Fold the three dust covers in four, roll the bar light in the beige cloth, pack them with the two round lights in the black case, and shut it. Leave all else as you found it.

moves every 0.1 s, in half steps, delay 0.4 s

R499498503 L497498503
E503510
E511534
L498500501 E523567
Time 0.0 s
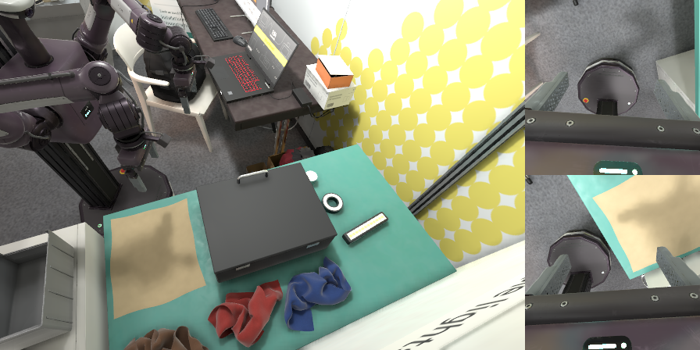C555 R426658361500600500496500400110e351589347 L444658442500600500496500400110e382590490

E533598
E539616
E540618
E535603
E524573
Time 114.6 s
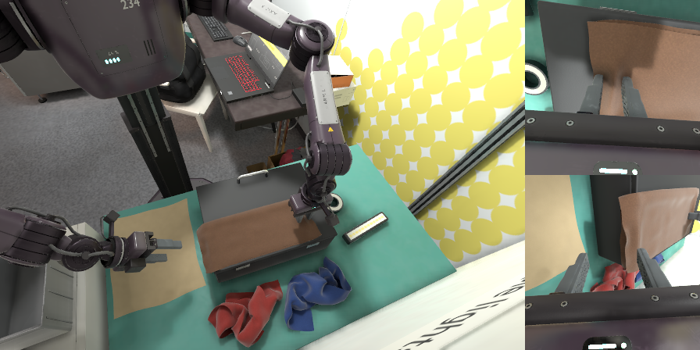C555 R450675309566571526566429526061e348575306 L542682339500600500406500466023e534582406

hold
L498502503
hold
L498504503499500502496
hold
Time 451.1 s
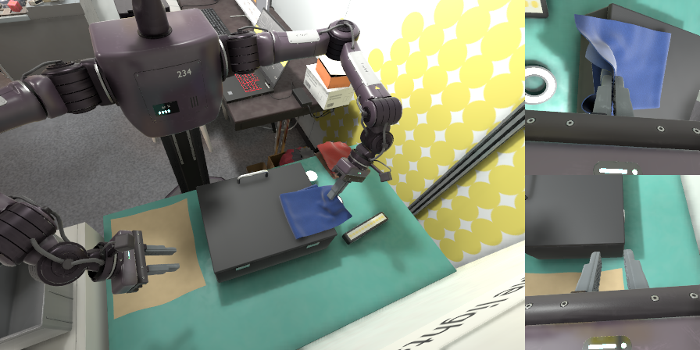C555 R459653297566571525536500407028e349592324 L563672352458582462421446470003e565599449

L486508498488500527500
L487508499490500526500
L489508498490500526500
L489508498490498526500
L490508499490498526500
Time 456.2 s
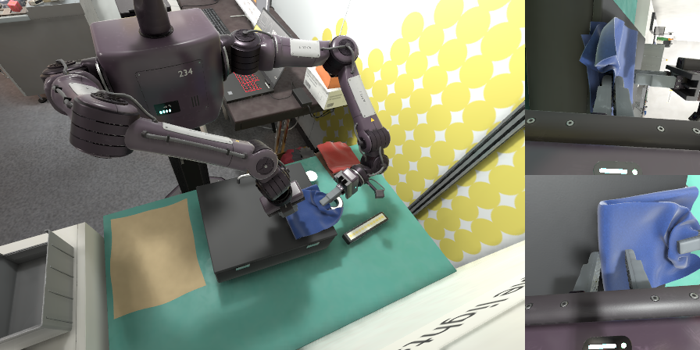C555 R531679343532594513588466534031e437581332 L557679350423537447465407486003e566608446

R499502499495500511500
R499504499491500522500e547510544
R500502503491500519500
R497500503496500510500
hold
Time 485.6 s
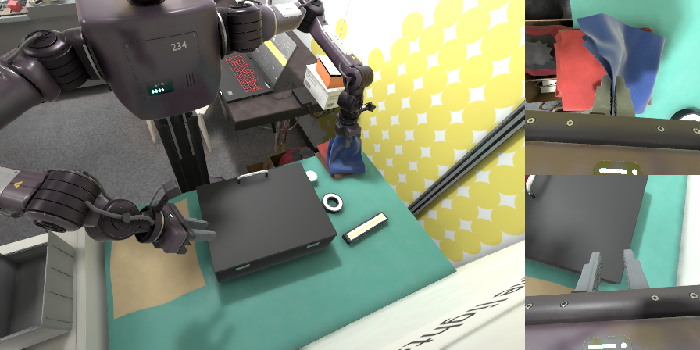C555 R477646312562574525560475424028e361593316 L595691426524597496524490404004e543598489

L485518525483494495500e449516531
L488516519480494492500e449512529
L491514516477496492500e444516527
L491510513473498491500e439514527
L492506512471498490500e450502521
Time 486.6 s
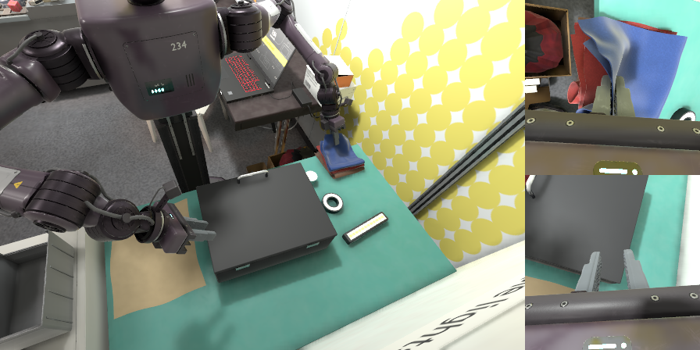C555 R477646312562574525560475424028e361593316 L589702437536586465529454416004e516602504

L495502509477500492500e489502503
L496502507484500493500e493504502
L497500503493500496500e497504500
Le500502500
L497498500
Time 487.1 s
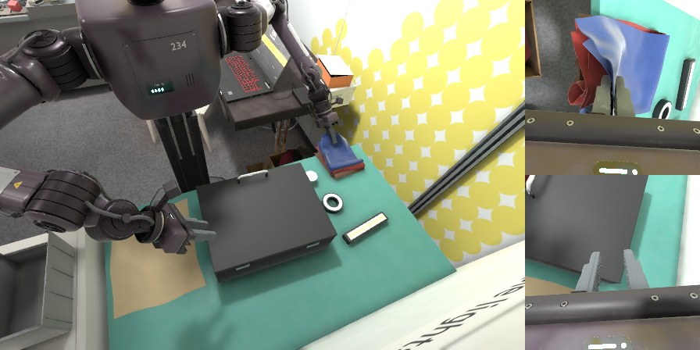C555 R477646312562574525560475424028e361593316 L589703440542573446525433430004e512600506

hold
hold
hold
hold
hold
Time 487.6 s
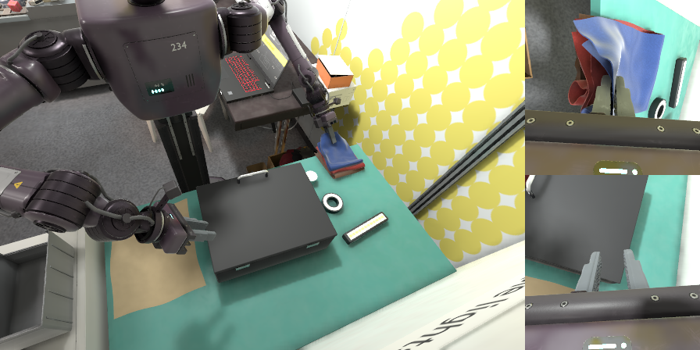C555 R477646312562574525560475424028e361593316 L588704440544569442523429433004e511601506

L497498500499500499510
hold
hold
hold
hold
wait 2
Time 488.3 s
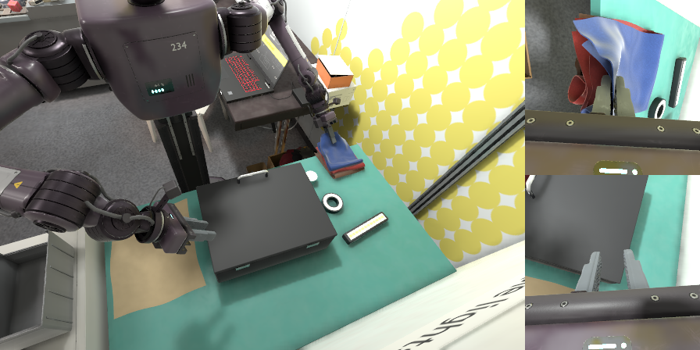C555 R477646312562574525560475424028e361593316 L588704440544569442523429433004e511601506

hold
hold
hold
hold
hold
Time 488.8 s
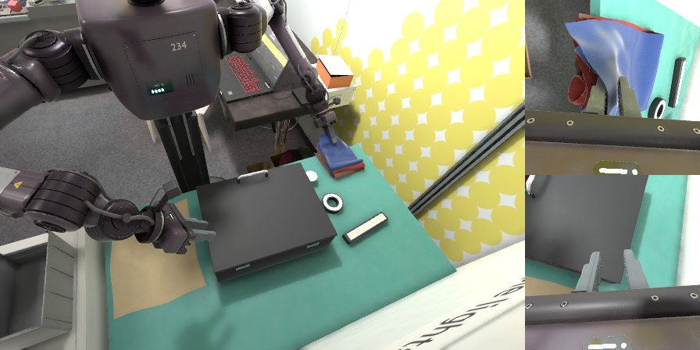C555 R477646312562574525560475424028e361593316 L588704440544568442523429433014e511601506

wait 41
L499498501
L501498501
hold
hold
hold
hold
L496494502501500501500e506490500
L493490504501500501507e507480501
L492488509e510476501
L489488515501500501509e506472503
L487488523504500501500e510464501
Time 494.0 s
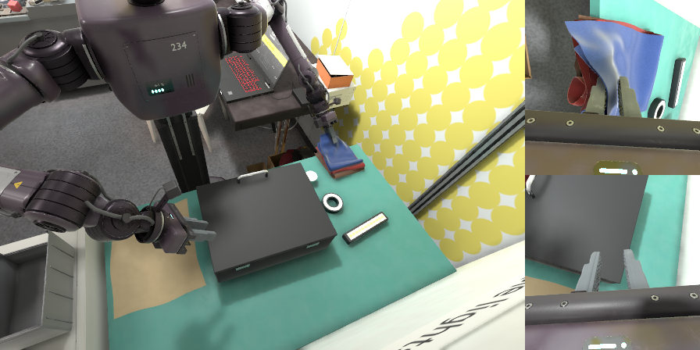C555 R477646312562574525560475424028e361593316 L589704440544568442523429433014e511601506

L482490527504500501500e511462500
L481490529506500503500e504462501
Re501498499 L482486527509502503500e507458498
L485480525511504502500e508456497
L485478519511506502503e515452492
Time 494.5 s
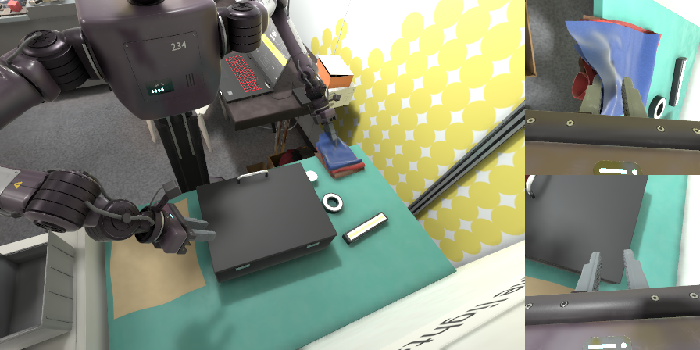C555 R477646312562574525560475424028e361593316 L587701443543571444524431432023e513594507

L489478512511508502500
L492478506513508504504
L493476502513508504500
L493474499514510502500
L493472496514512502500
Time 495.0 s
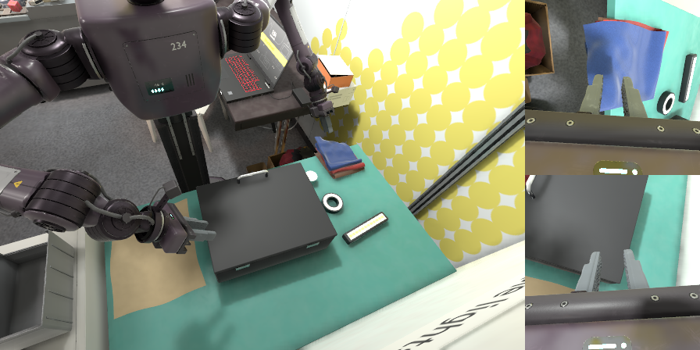C555 R477646312562574525560475424028e361592316 L582696451539577450523439425023e516579505

L496472493513510504500
L498470490513510504500
L498470487514510502503
L498474487511508502500
L498480490507506501500
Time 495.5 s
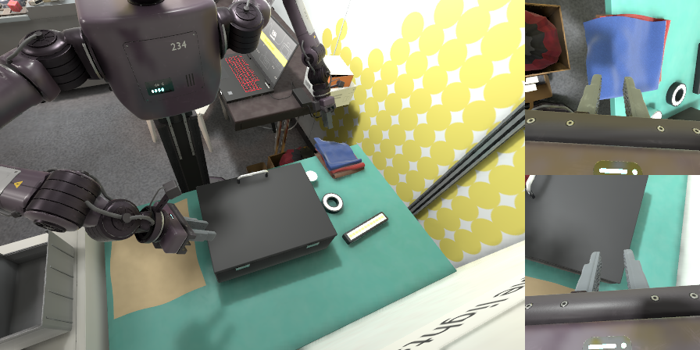C555 R477646312562574525560475424028e361592316 L581690450533584456518449416027e518571503

L498488496504504501500
hold
hold
hold
hold
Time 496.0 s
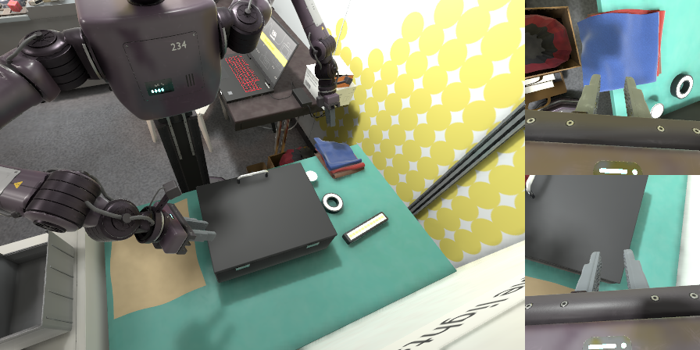C555 R477646312562574525560475424028e361592316 L581683447527589463512459410030e520565501

hold
R493496502 L500494492504506501500
R487492502501502501500 L501488479509512503503
R483488503502504504500 L502484469514518505500
R480486503502504504500 L502480463519524506504
R479486502502502504500 L501478458521526506500
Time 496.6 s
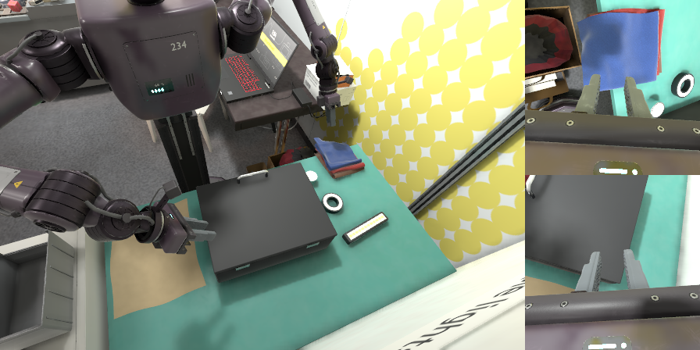C555 R477645312562574525560475424028e361592316 L581683446525590465511461409030e521564500

R477488504502502504500 L501478458521528506500
R479488505502504504500 L503480459520528508500
R479488505502504504500 L503480462520526508504
R480488503502504504500 L503482462521526506500
R480488503502504504500 L503484462521526506500
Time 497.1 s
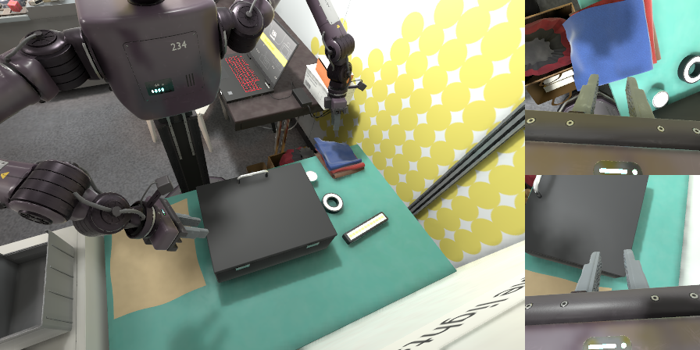C555 R472642313560576524558478422028e359591317 L583678437515596475494476403034e529562495

R479490502502504504500 L503486462521526506500
R480490501 L503486462519528506503
R482492502500502503500 L503488459511530502500
R480492503502504504500 L503490459504532501500
R480490503 L503490459501534501500
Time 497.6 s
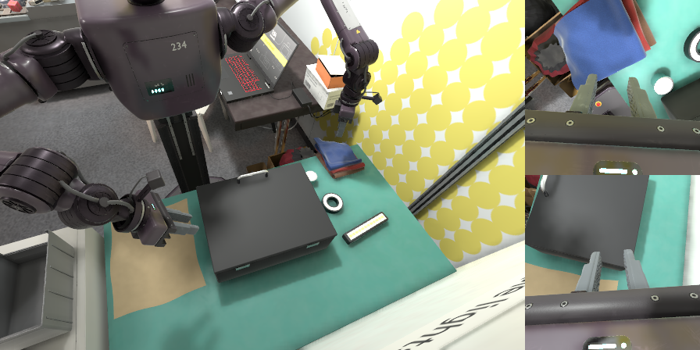C555 R467639313558578522556482419028e355589319 L584674426503600492469494405038e543565485

R482492502501502501500 L501490458501534499500
R482494502501502501500 L501492458500534497500
R482494502502502504500 L503492456500534500503
R483494501502502504500 L503492456500534500500
R484494502500502503500 L501494458500534500504
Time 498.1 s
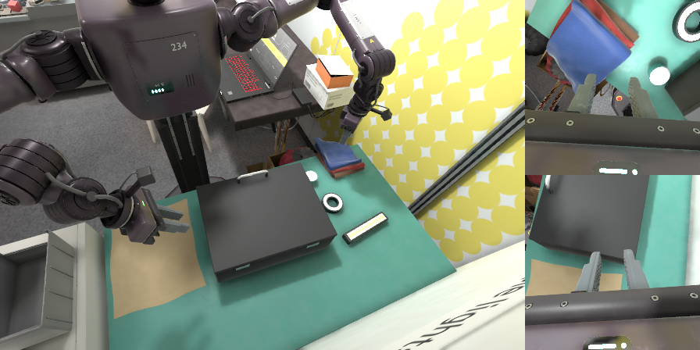C555 R463637314557580522554484417028e352588321 L586671414500600500442500419041e553574476

R482494502501502501500 L501494458500534500500
R483494501501502501500 L502494460499532499500
R489496500 L499494477500518497500
L498496496501506499500
R497498503
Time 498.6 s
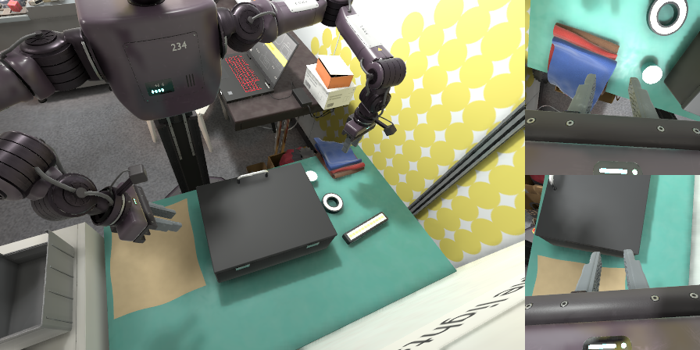C555 R459636314555581521553487416028e350587322 L587669402500600500418500442045e558582468

hold
hold
hold
hold
hold
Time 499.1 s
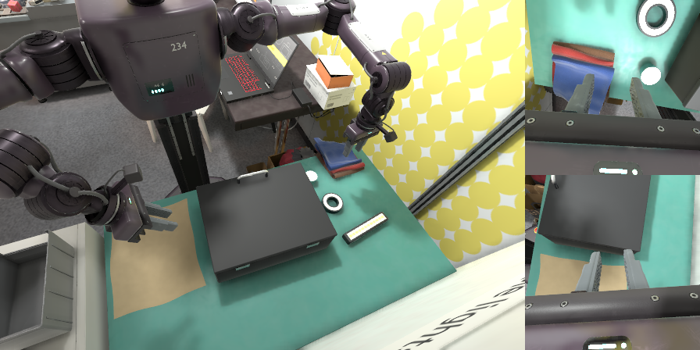C555 R457635314554581521552487416028e349587323 L587669397501600500412500453045e560587464

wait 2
Le501504496
Le501504496
Le501504496
Le501504496
Le501504496
Le501506496
Le503506497
Le501504496
Le503504497
R494498500500502500500 L498498493500506500500e504514490
R489496500500502503500 L501496476500520500500
R484494502500502503500 L504494463500530500503
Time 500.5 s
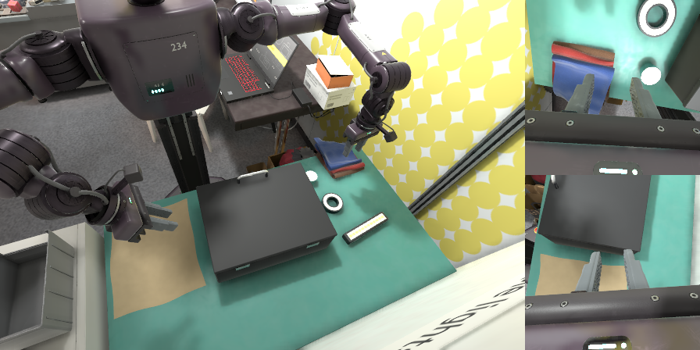C555 R457635314554581521552487416028e349587323 L587669397501600500412500452045e560587464

R484496502501502501500 L506494459500534500500
R482498502501504501500 L506494459501536499504
R483494501500504503500e496510502 L510490454501538499500e517496447
R484494502500502503500e500508500 L511490453501540499506e514496447
R487494502503502503500 L513488457500538500500e511494447
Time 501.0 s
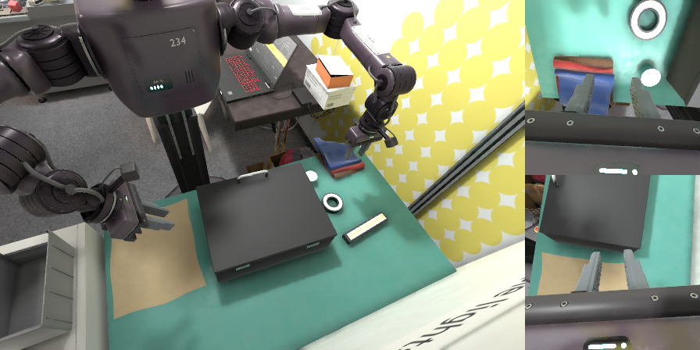C555 R455635314553582521551488415028e348585323 L588669392500600499406500467045e562588460

R486492500503502503500 L513490460500534500500e510492452
R484492502500502503500 L512496464500534500500
R486494503500502503500 L513494463499534499500
R486496503503502503500 L513494463499534499500e503496453
R487496502503502503500 L511494461499534499504
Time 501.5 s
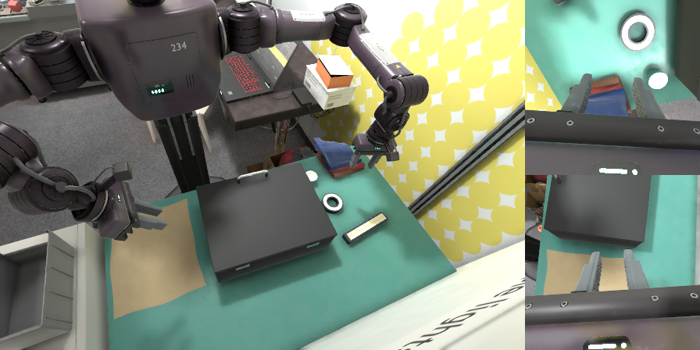C555 R452634314552583521549491413028e346586325 L592667380500600500400500501051e565587448

R487496502502502504500 L513496463501534499500e501498449
R486494503502502504500 L513496463501534499506
R487494502503502503500 L511494461500534500500
R487494502503502503500 L512494464499534499500
R487496502 L512494464499534499500
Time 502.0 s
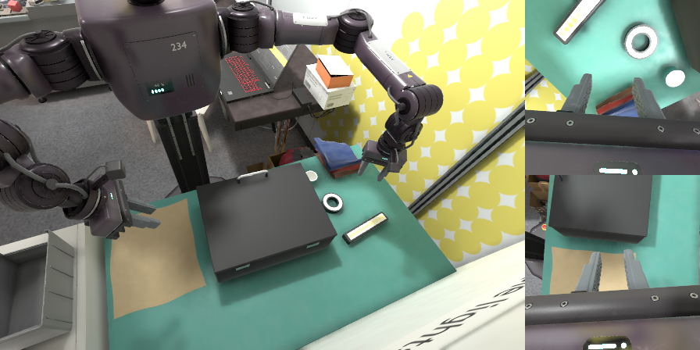C555 R449632314550584521547494412028e345585326 L596666369500600499406500534051e566586437

R487494502500502503500 L513494463500534500500
R487494502502502504500e501486499 L513496463500534500500
R487496502502502504500 L513496463499534499504
R489496503503502503500 L512496464500534497500
R490496505503502503500 L510496469501530499505
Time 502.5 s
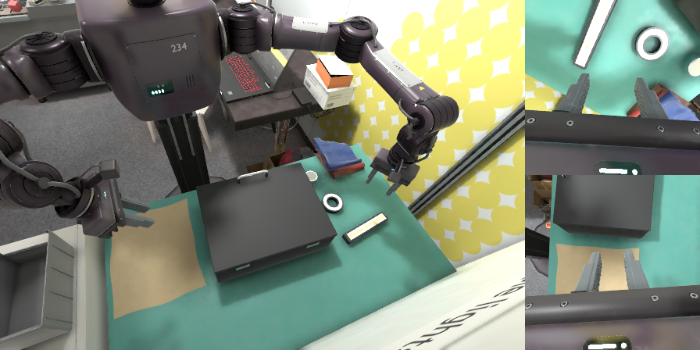C555 R446631314548585521546497411028e344585326 L600665358500600500422500563057e566585424

R490496502e503488500 L509496476500524500500e478502444
Re501488501 L504496484499516499500e485504464
Le448344459
R499498504 Le452344466
L497498503500500500500e452342466
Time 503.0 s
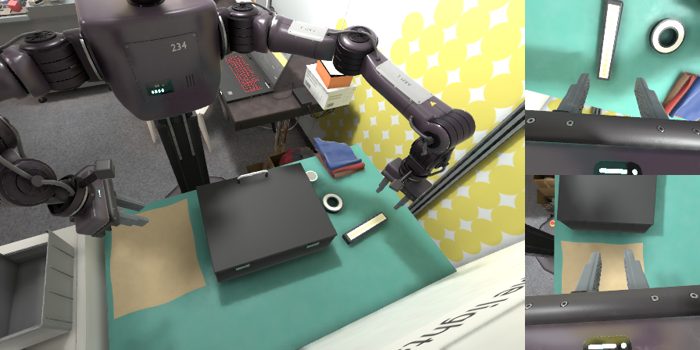C555 R443630314545586522544500410028e343583327 L604665348500600500445500584062e561584408

Le452344466
Le452344466
Le452344466
Le452344466
Le452344466
Le452344466
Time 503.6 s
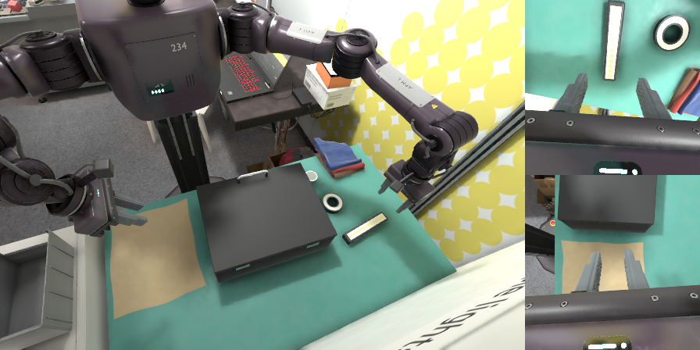C555 R443630314545586522544500410028e343581327 L605664346501600500450501586062e560584405

Le452344466
Le452344466
Le451344465
Le451344465
Le452344466
Le452344466
Le452344466
Le452344466
Le452344466
Le452344466
Le452344466
Le452344466
Le452344466
Le452344466
Le452344466
Le452344466
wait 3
R499506504e507506496 L496506504e496510493
R499520504e507520496 L496520504e497524492
R499534501e504530496 L497534503e495534490
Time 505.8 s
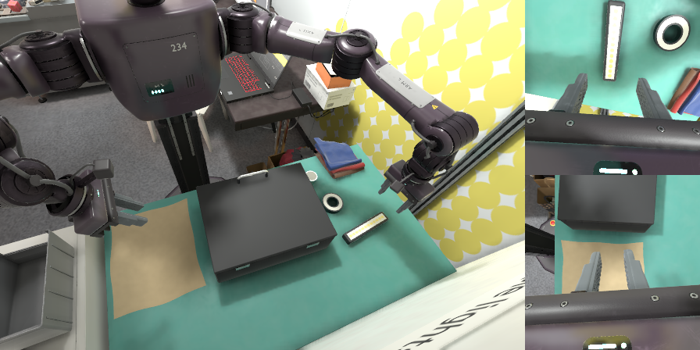C555 R443630314545586522544500410028e343581327 L605664346500600500450500586062e560584404

R499546501e504538496 L497546503e495544490
R499538501e506536497 L496536502e495540490
R499534501e506536497 L497532503e495536490
R497538503e506540497 L497536503e495542490
R497538503e504540496 L496538504e497544492
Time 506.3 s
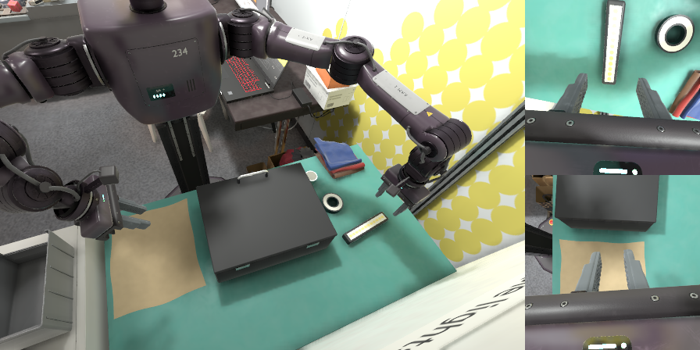C555 R443636314545586522544500410028e343585327 L605671347501600500450500586062e560588404

R497534500e504536496 L497536503e495538490
R497534500e506534497 L497534503e494536489
R499534501e507536496 L496532502e495538490
R499532501e507534496 L496530502e495538490
R497528503e506532497 L497528503e495534490
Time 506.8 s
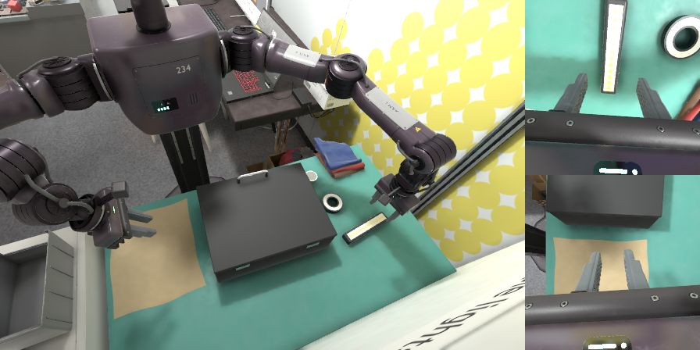C555 R443647314545586522544500410028e343596327 L605682347500600500450500586062e560599404

R497518503e507528496 L497518503e496530493
Le495514490
hold
hold
hold
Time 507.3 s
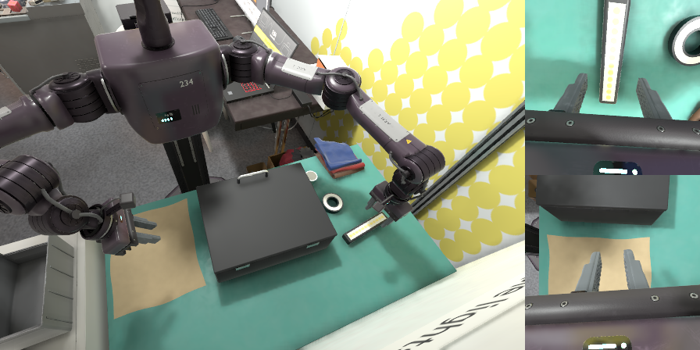C555 R443656314545586522544500410028e343606327 L605691346501600500450500586062e560609404

hold
L497510503
L494522503500500500497
L494534500e497512486
L494544500e492512485
R499500501 L494546500
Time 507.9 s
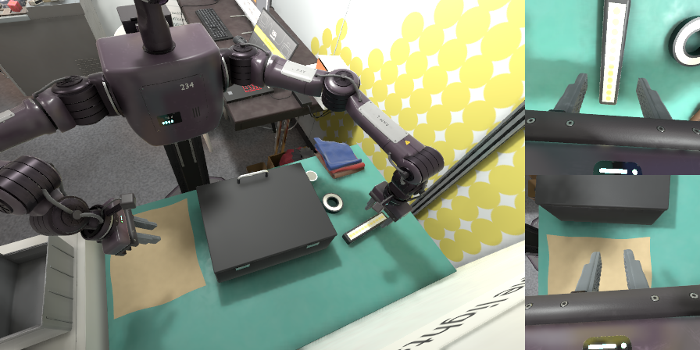C555 R443656314545586522544500410028e343608327 L605691346500600500450500586062e560610404

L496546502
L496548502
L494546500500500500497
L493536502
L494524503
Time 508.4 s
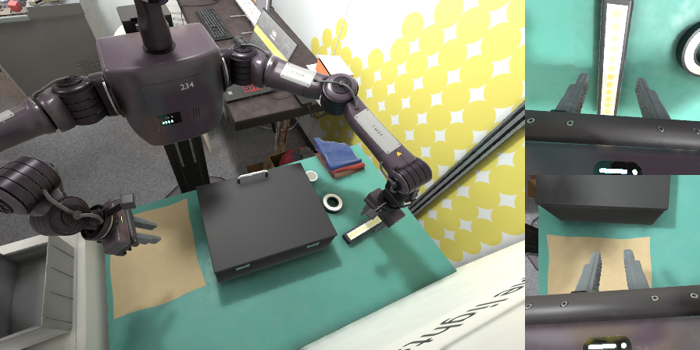C555 R443656314545586522544500410028e343608327 L604701346500600500450500586059e559613403

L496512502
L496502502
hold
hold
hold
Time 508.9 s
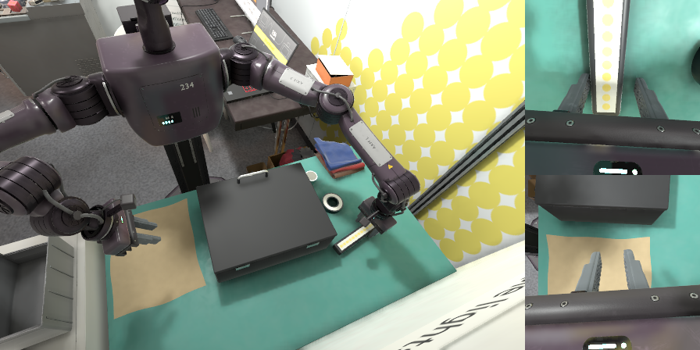C555 R443656314545586522544500410028e343608327 L604712346500600500450500586056e558620400

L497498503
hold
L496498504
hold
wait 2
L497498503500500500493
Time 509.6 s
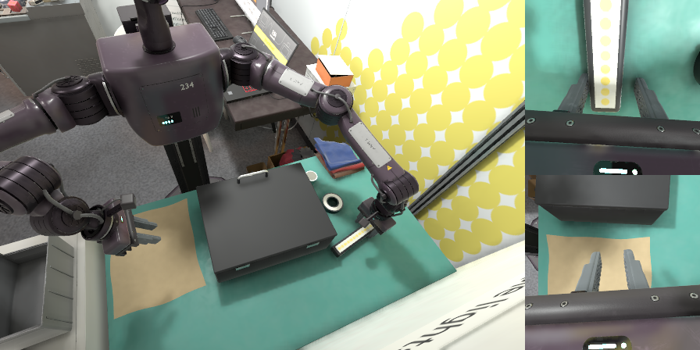C555 R443656314545586522544500410028e343608327 L603713346500600500450500586056e557620400

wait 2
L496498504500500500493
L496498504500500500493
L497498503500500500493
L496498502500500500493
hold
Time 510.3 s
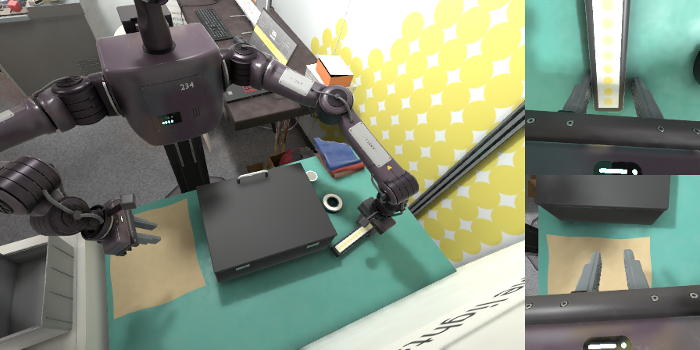C555 R443656314545586522544500410028e343608327 L603713346500600500450500586049e558620400

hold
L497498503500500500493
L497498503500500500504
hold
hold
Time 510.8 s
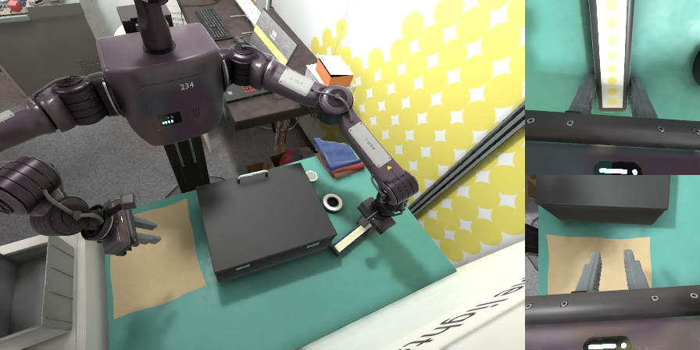C555 R443656314545586522544500410028e343608327 L603713346500600500450500586040e558620400

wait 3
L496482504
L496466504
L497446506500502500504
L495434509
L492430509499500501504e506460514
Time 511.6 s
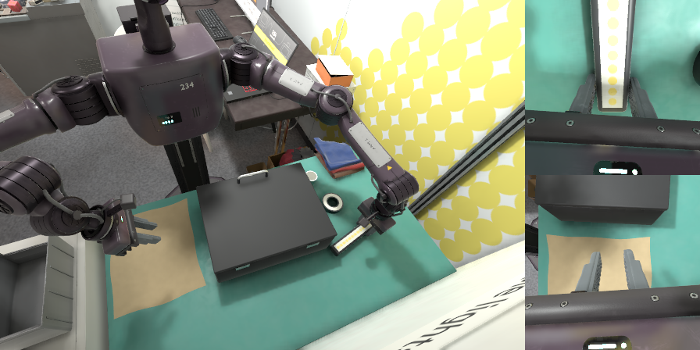C555 R443656314545586522544500410028e343608327 L603713346500600500449500586039e557620400

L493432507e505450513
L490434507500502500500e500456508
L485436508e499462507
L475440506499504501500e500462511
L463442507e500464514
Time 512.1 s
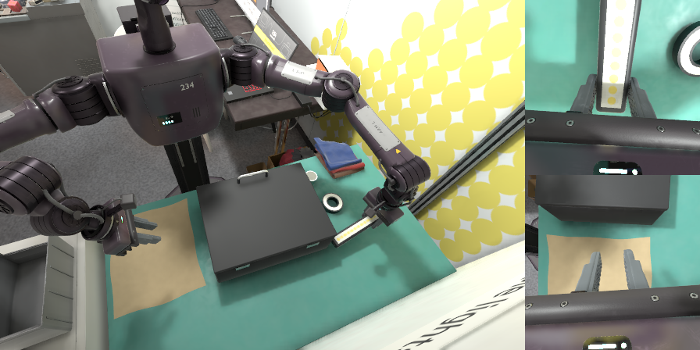C555 R443656314545586522544500410028e343608327 L603697347500600500450500587038e560612405

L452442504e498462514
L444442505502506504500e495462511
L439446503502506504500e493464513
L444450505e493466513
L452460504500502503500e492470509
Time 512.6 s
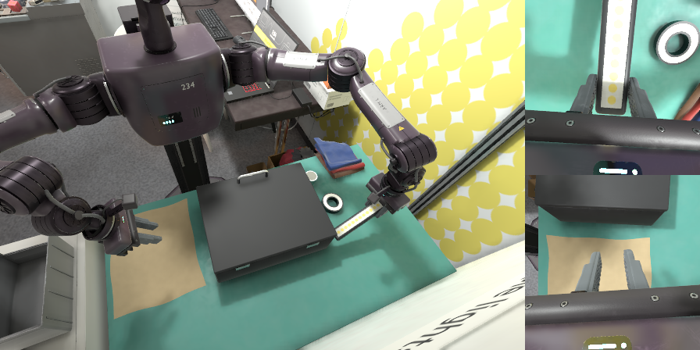C555 R443656314545587522544500410028e343608327 L599681348502600499451502587038e561599412

L463472504500502503500e492474503
L480484503e494486497
hold
L496498502
hold
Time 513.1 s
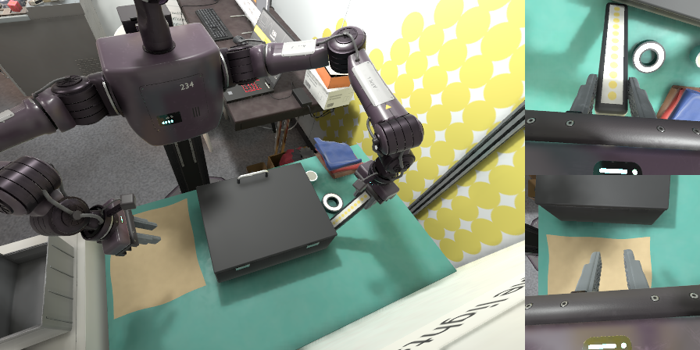C555 R443656314545586522544500410028e343608327 L585668349501600500454500589038e560589418

L496498502499500501490
hold
hold
hold
hold
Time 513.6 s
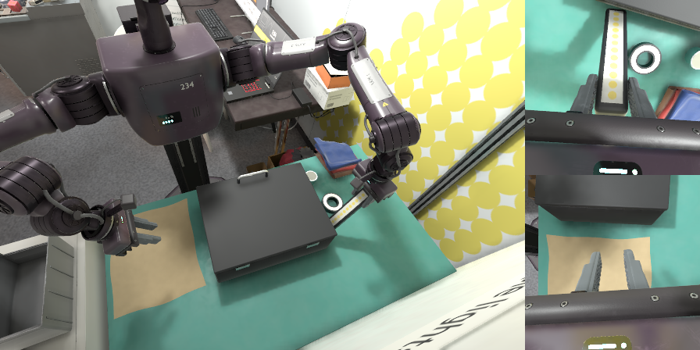C555 R443656314545586522544500410028e343608327 L583667349500600500454500589038e560587419

hold
L504498501
L511502502
L517510502
L521514501
L518518501
L514520500
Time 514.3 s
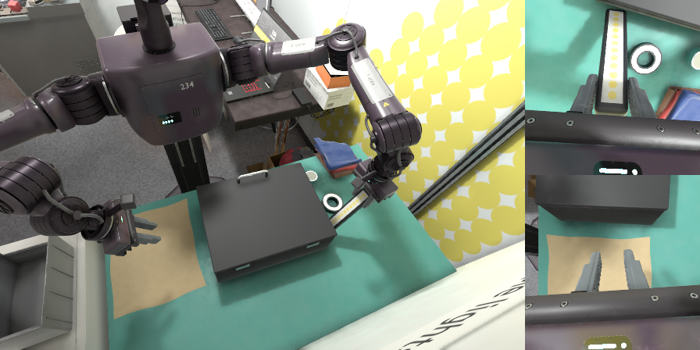C555 R443656314545586522544500410028e343608327 L584668349500600500454500589038e560588419

L510524498
L508528497
L507528498
L508526500
L509522503
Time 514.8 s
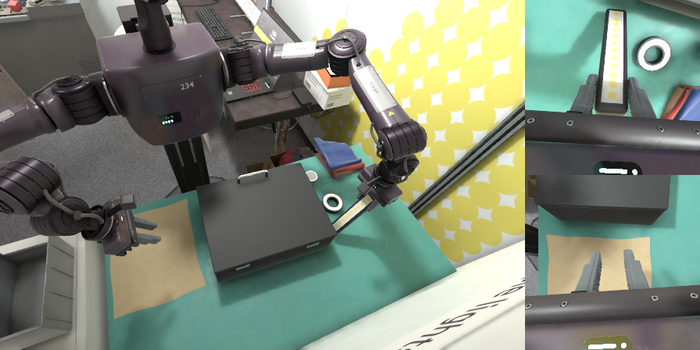C555 R443656314545586522544500410028e343608327 L589673349500600500454500589038e560590416

L512518508
L517518511
L523522513
L525524515
L527522515
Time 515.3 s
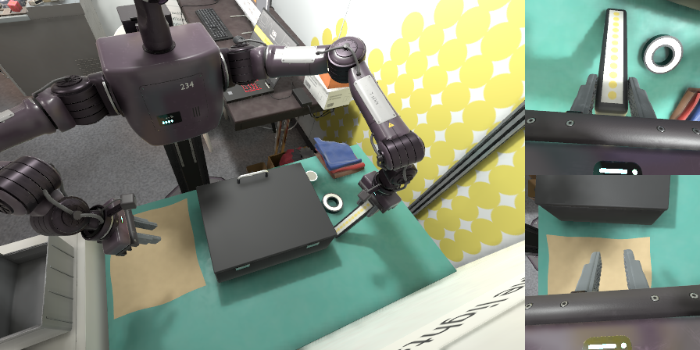C555 R443656314545586522544500410028e343608327 L593681348499600499454500589038e561594414

L525522515
L522520515
L519520515
L519522515
L519522512
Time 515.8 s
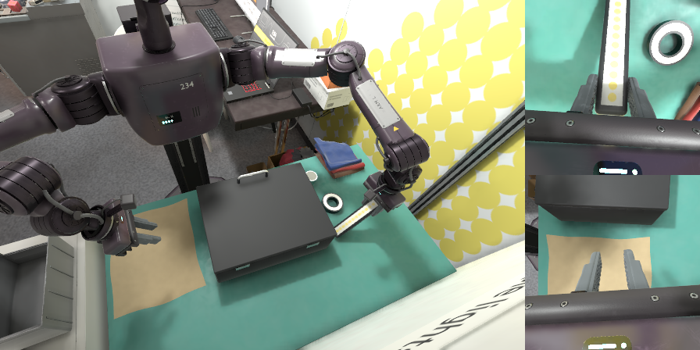C555 R443656314545586522544500410028e343608327 L599685351498600499454500589038e561596414

L517522511
L515522511
L515524511e500526486
L513526509e500532486
L513526509e500528489
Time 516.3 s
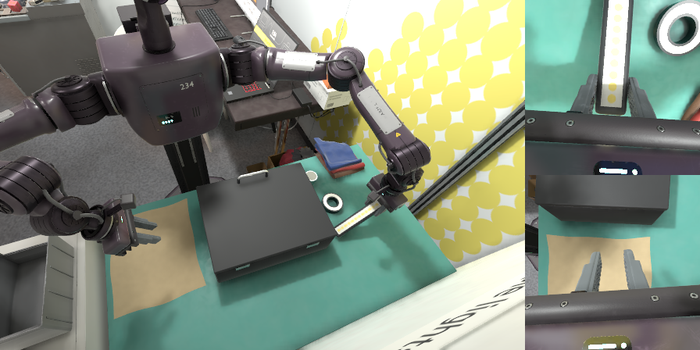C555 R443656314545586522544500410028e343608327 L604692354499600499454500589038e562600413

L512526508e498522487
L510526507
L507526507
L507526507
L506522505
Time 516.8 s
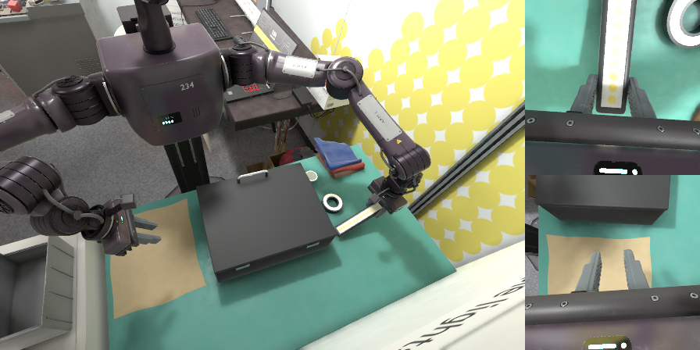C555 R443656314545586522544500410028e343608327 L609699356499600499454500589038e562606411

L502514504
L500506503
hold
hold
hold
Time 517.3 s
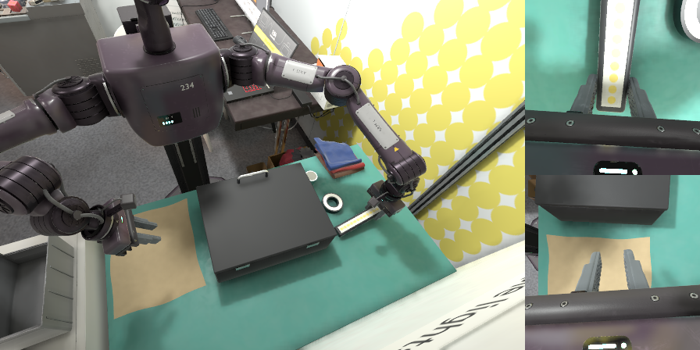C555 R443656314545586522544500410028e343608327 L611706358499600499454500589038e562610409

L499502501
L499504501
L499508501
L499510501
L500510503
L500510503
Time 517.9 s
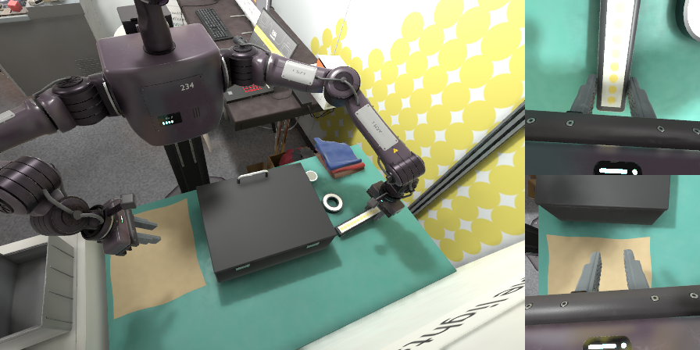C555 R443656314545586522544500410028e343608327 L611707358499600499454500589038e562611409

L500510503
L500508503501500496500
L500508503
L500510503
L501508501e494520486
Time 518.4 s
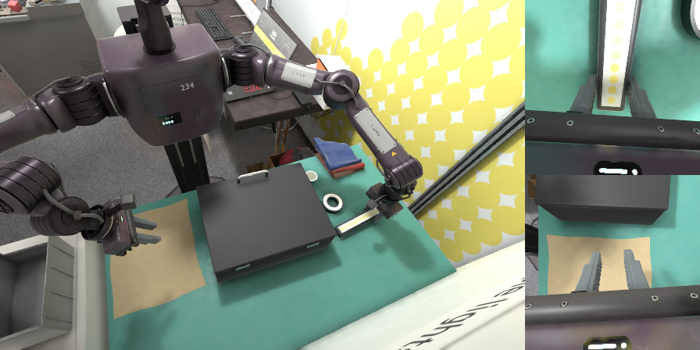C555 R443656314545586522544500410028e343608327 L612710358499600499454500589038e561613408

L501510501e493522488
hold
L499498501
hold
L499500501500500500500
